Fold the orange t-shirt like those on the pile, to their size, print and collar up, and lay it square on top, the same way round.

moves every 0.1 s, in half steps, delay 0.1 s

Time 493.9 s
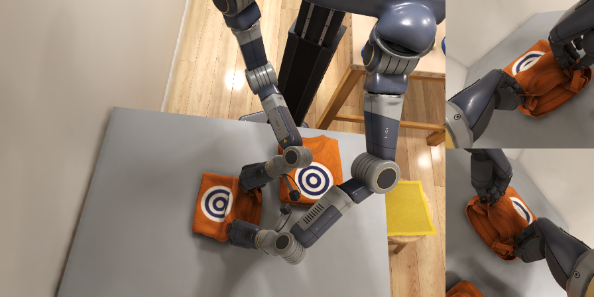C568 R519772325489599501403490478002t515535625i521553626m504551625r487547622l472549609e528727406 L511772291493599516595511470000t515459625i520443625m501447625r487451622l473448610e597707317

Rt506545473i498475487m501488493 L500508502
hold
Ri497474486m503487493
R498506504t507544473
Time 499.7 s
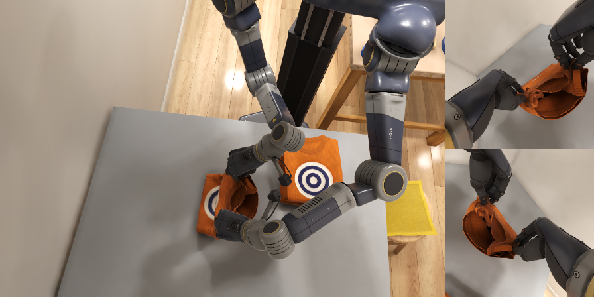C568 R509743327496600500402496478000t516538624i522553626m504553625r487547622l472549609e527726403 L501743292499599514595505470000t516458624i520442625m501448625r487451622l473448610e594696309

R490478506 L488478501
R488474505 L488474501e488480489
R488472505500500498500 L488472501
R490472504 L488472501500500498500
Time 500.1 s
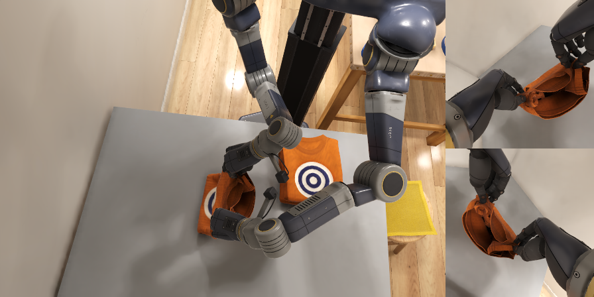C568 R506738328496600500402497478000t516538624i522553626m504553625r487547622l472549609e527726402 L499738292500599514595504470000t516458624i520442625m501448625r487451622l473448610e592692307

R490472504 L490472502
R492472504e512490491 L492472502
R494472504e520488491 L494470502
R494470504e522488491 L496468502500498500500
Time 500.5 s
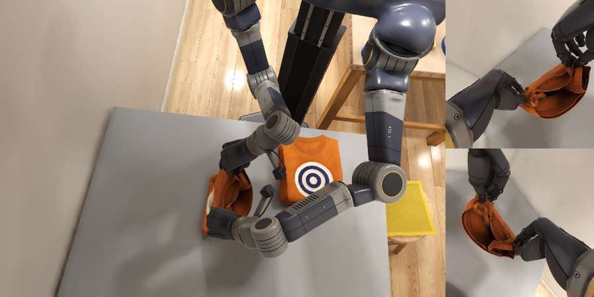C568 R505732328497600500402497478000t516538624i522553626m504553625r487547622l472549609e530724400 L497732292501599514595503470000t516458624i520442625m501448625r487451622l473448610e590689306

R492470502500496500500e524486491 L496468500500496500500
R492468500500494500500e526484491 L498468498500494500500
R492468500500494500500e526484491 L498470496500494500500
R492470500498494500500e526482491 L500470494498492500500
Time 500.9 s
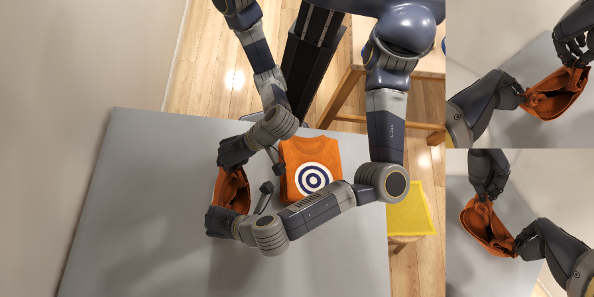C568 R503725327497600500403497475000t516538624i522553626m504553625r487547622l472549609e536720398 L496725291501599514596503473000t516458624i520442625m501448625r487451622l473448610e590686305

R490472498500492500500e526482491 L502470496500492500500
R492474498500492500500e525482489 L502472496500492500500
R496484500e516488493 L502482498
R498494502500498502500
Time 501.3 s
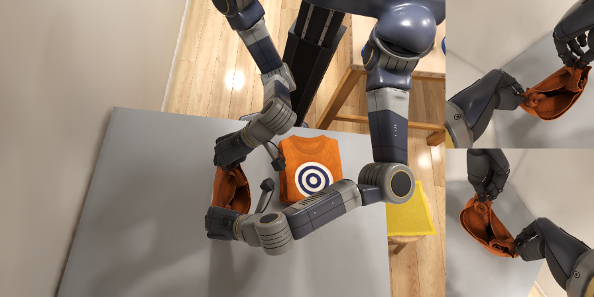C568 R501720326497600500405497470000t516538624i522553626m504553625r487547622l472549609e541717396 L497720289500599514598503479000t516458624i520442625m501448625r487451622l473448610e591683304

Ll500501500
hold
hold
hold
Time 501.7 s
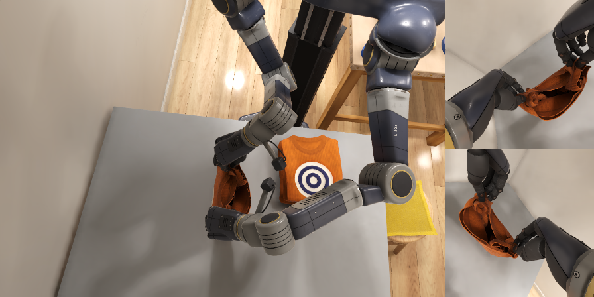C568 R501720326496600500405496470000t516538624i522553626m504553625r487547622l472549609e541717396 L497720289500599514598503479000t516458624i520442625m501448625r487451622l473449610e591683304

hold
hold
hold
hold
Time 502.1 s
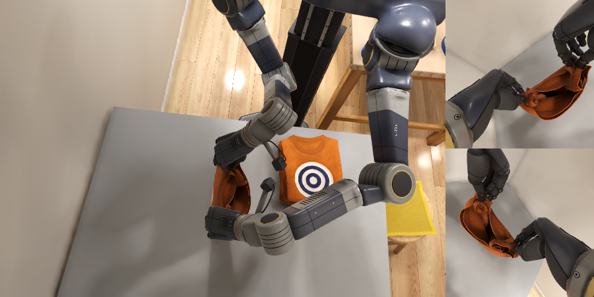C568 R501720327496600500405496470000t516538624i522553626m504553625r487547622l472549609e541717396 L497720289500599514598503478000t516458624i520442625m501448625r487451622l473449610e591683304

hold
hold
hold
hold
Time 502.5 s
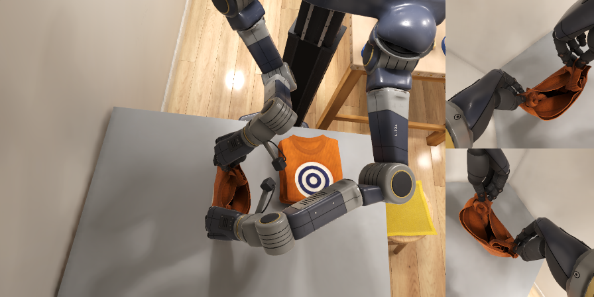C568 R501720327496600500405496470000t516538624i522553626m504553625r487547622l472549609e541717396 L497720289500599514598503478000t516458624i520442625m501448625r487451622l473449610e591683304

hold
hold
hold
hold
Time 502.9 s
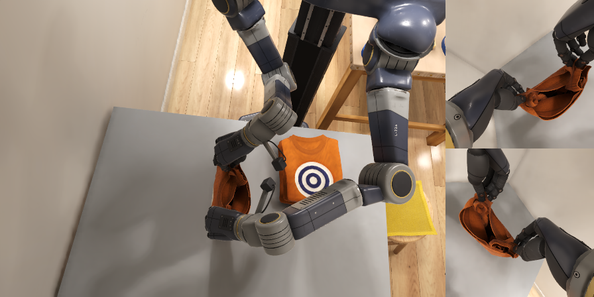C568 R501720327496600500405496470000t516538624i522553626m504553625r487547622l472549609e541717396 L497720289500599514598503478000t516458624i520442625m501448625r487451622l473449610e591683304

hold
hold
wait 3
R496488500500494498500 L502488498500494500500
R492478494500490498500 L506478492500488500500
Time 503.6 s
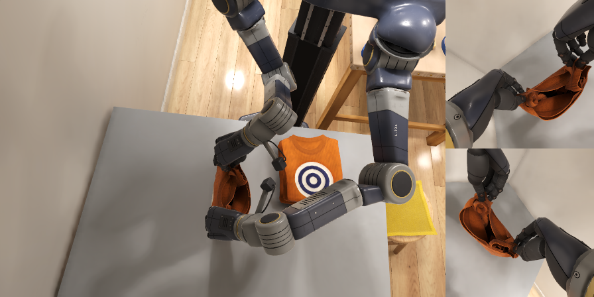C568 R501720326496600500405497469000t516538624i522553626m504553625r487547622l472549609e541717396 L497720289500599514598503479000t516458624i520442625m501448625r487451622l473449610e592683304

R490474490498486500500 L509474488500486500500
R491476488498482500500 L511476484500484500500
R489476483500480502500 L515476483498480500500t506457473
R487476479500480502500 L517476481498478500500
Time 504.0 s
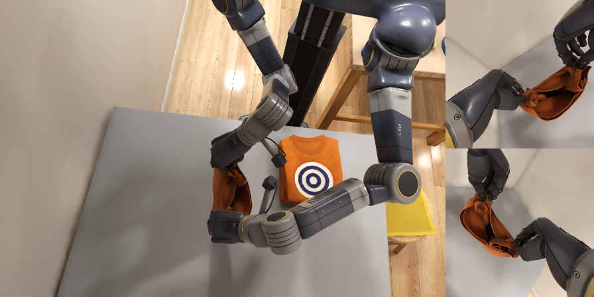C568 R499714323497600499409497458000t516538624i522553626m504553625r487547622l472549609e540715392 L499715286498599514600503491000t516457624i520442625m501448625r487451622l473449610e596681303

R487478477500478500500 L517478479500476502500e526488497
R485480477498474500500 L519478481500476502500
R485482475498474502500 L519480481500474500500i500525488
R485482473500474502500 L519482481500474500500
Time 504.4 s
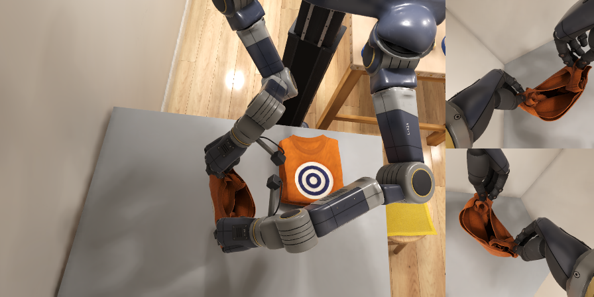C568 R496710317496600499419496442000t517538624i522553626m504553625r487547622l472549609e539712387 L503710280494599513599504510000t516456624i520441625m501448625r487451622l473449610e602679303

R487484473500472500500 L521486481498474502500
R487488471498474500500 L521488483498474502500
R487490471498474502500 L521488485500474500500
R487490471498474502500 L521488485500474500500
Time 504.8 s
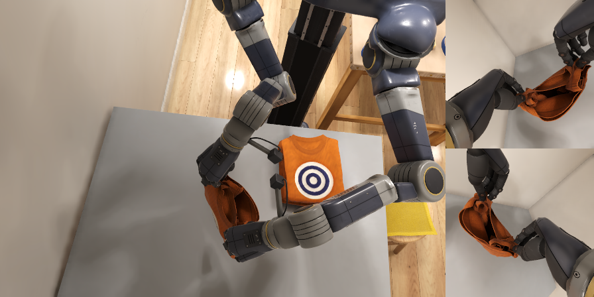C568 R493707310495600498432495427000t517538624i522553626m504552625r487547622l472549609e537710382 L508707276491599511595505530000t516456624i519441625m501448625r487451622l473449610e608679303

R489490469498472502500e493486478 L521490487498472502500e524492503
R489490469498472502500 L521492487498470502500e526492503
R491492468498472502500 L523492487498472502500
R491494468498472502500 L523492489498472502500
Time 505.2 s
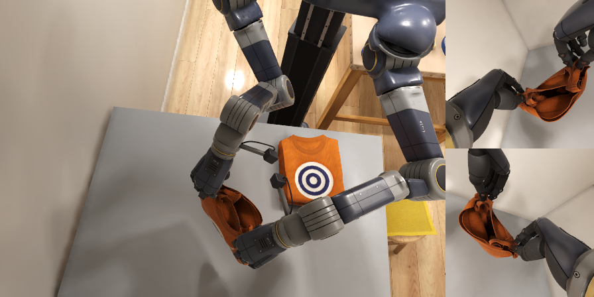C568 R491705303494600496450494414000t517538624i522553626m504552625r487547622l472549609e534707377 L512705272488599508586507550000t515456624i519441625m501447625r487451622l473449610e614678304

R491494470496474502500 L520494491498474502500
R493494472496476502500 L516496493498476502500
R495496476498480502500 L514496495498480500500
R497498482498482500500 L512496499498482500500
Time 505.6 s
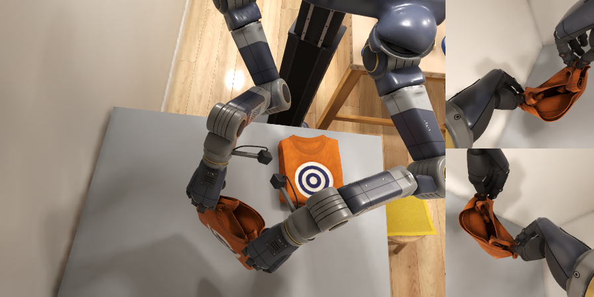C568 R489704295494600493468492406000t518538624i522553626m504552625r487547622l472549609e531704373 L516704269485599504575509565000t515456624i519441625m501447625r487451622l473449610e617678305

R499498486498486500500 L510498498498486500500
R499498488498490502500 L508498500500490500500e506496500
R498498492498492502500 L506498500500492500500e506496500
R498500498 Le500500500
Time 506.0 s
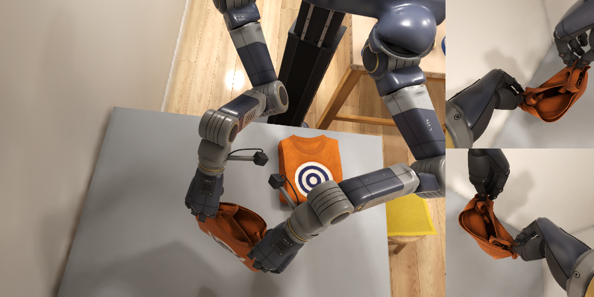C568 R489704291494599492477490403000t518538624i522553626m504552625r487547622l472549609e529703371 L519704268484599502568510573000t515456624i519441625m501447625r487451622l473449610e619678305

R498498502500498498500 L500498502500498500500
L498498504
hold
hold
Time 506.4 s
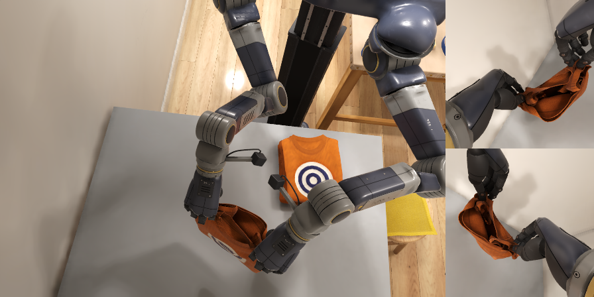C568 R489704291495600492479491403000t518538624i522553626m504552625r487547622l472549609e529703371 L519704268484599501567510574000t515456624i519441625m501447625r487451622l473449610e618678305

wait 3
R500500502
hold
hold
R500498504
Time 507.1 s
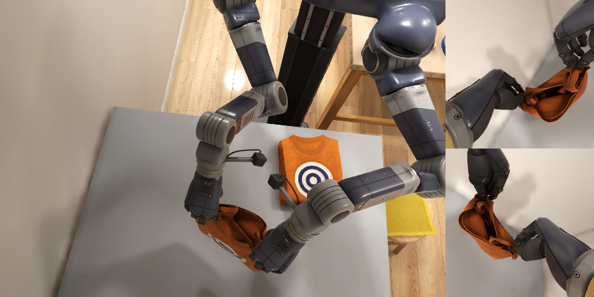C568 R489704291495600492479491403000t518538624i522553626m504552625r487547622l472549609e529703371 L519704268484599501567510574000t515456624i519441625m501447625r487451622l473449610e618678305

hold
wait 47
B499499502
B496496510
B492492522
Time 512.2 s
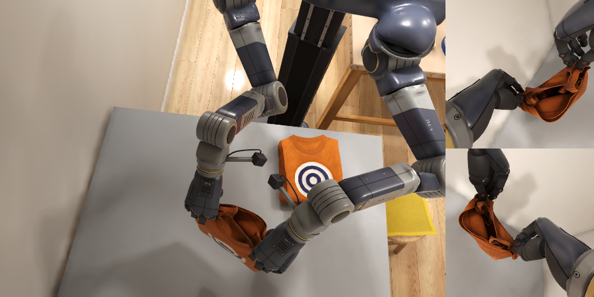C568 R490704290495600492479491403000t518538624i522553626m504552625r487547622l472549609e529703371 L520704268484599502567510574000t515456624i519441625m501447625r487451622l473449610e619678307

B487487535
B482482547
B478477557
B476474564
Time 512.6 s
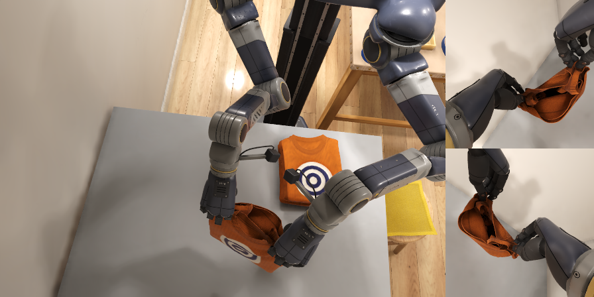C568 R503704292496600491491491401000t518538624i522554626m504552625r487547622l472549609e533703378 L535704273484599500557510581000t515455624i519441625m501447625r487451622l473449610e631678327

B475472569
B474471572
Ri497473486 B474471573
B475472571
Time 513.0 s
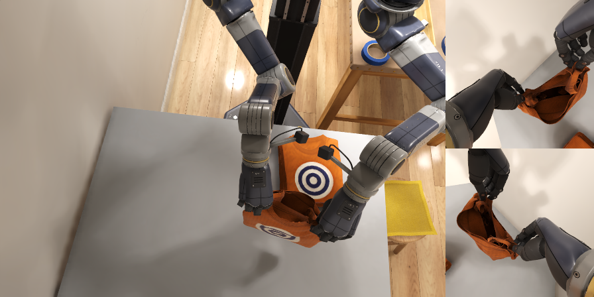C568 R525704298498600490513491401000t518539624i522554626m504551625r487547622l472549609e536703389 L561704287484599496538510592000t515455624i519441625m501447625r487451622l473449610e643678360

B476474567
B478476560
B481480551
B485484540
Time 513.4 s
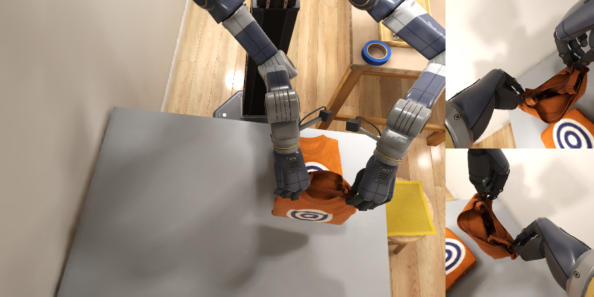C568 R544704309500599490532491406000t518539624i521554626m504551625r487547622l472549609e537703398 L582704304485599493519510598000t515455624i520441625m501447625r487451622l473449610e647678391

B489489528
B494494516
L500500500
hold
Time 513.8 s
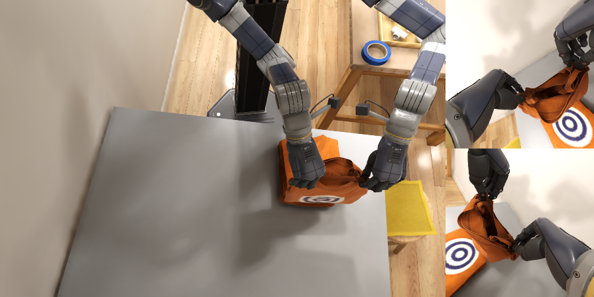C568 R551704313501599490539491409000t518539624i521554626m504551625r487547622l472549609e537703401 L588704312486599492512510599000t515455624i520441625m501447625r487451622l473449610e647678400

hold
hold
hold
hold
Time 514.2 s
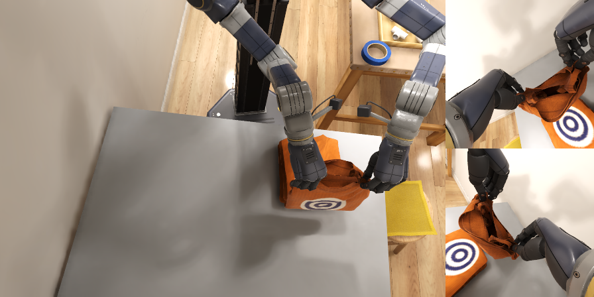C568 R551704313500600490539491408000t518539624i521554626m504551625r487547622l472549609e537703401 L589704311486599492512510599000t515455624i520441625m501447625r487451622l473449610e648678400

hold
hold
hold
hold
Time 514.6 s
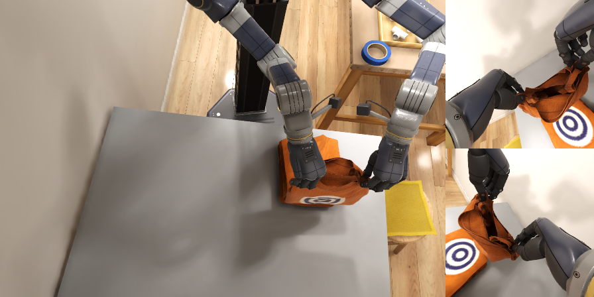C568 R551704313500600490539491408000t518539624i521554626m504551625r487547622l472549609e537703401 L589704311486599492512510599000t515455624i520441625m501447625r487451622l473449610e648678400

hold
hold
hold
hold
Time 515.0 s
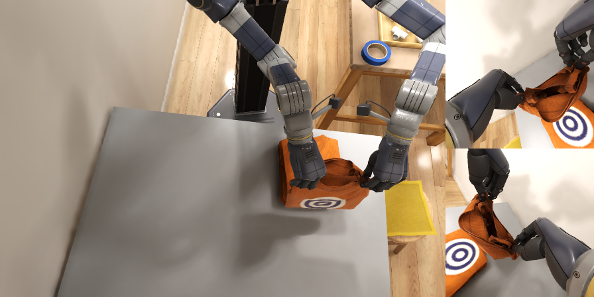C568 R551704313501600490539491408000t518539624i521554626m504551625r487547622l472549609e537703401 L588704311486599492512510599000t515455624i520441625m501447625r487451622l473449610e648678400

hold
hold
hold
hold
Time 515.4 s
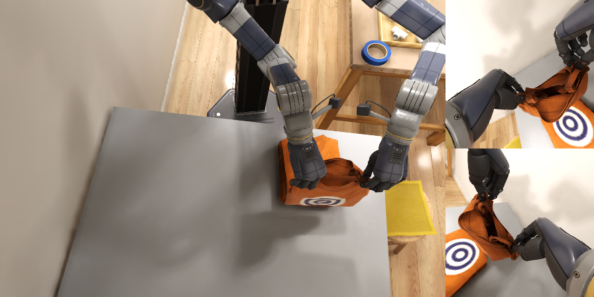C568 R551704313500600490539491408000t518539624i521554626m504551625r487547622l472549609e537703401 L588704311486599492512510599000t515455624i520441625m501447625r487451622l473449610e647678400

hold
hold
hold
hold
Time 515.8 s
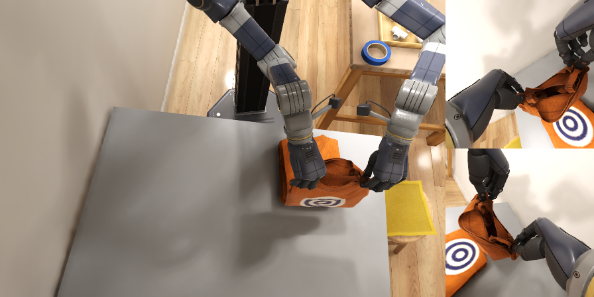C568 R551704313500600490539491408000t518539624i521554626m504551625r487547622l472549609e537703401 L588704311486599492512510599000t515455624i520441625m501447625r487451622l473449610e647678400

hold
hold
hold
hold
